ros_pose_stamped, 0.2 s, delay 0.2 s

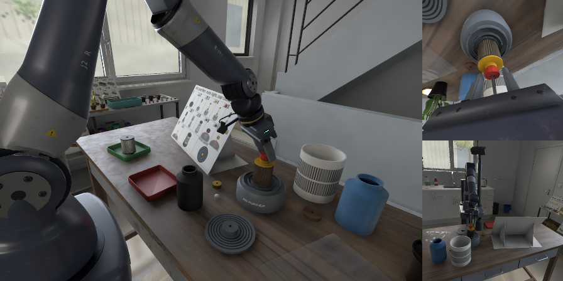R 585 -55 162, 44 -17 -88, 35 94 0, 44. Base. Camera 104 -372 438, 59 70 -40, 77 -64 3
pose: {position: {x: 0.5851, y: -0.0552, z: 0.1617}, orientation: {x: 0.175, y: 0.954, z: -0.044, w: 0.238}}
gripper: {position: 0.0435}
base: {forward: 0.0000, left: 0.0000, turn_left: 0.000}

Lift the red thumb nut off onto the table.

pose: {position: {x: 0.5848, y: -0.0562, z: 0.1622}, orientation: {x: 0.224, y: 0.944, z: -0.057, w: 0.234}}
gripper: {position: 0.0437}
base: {forward: 0.0001, left: 0.0000, turn_left: 0.000}
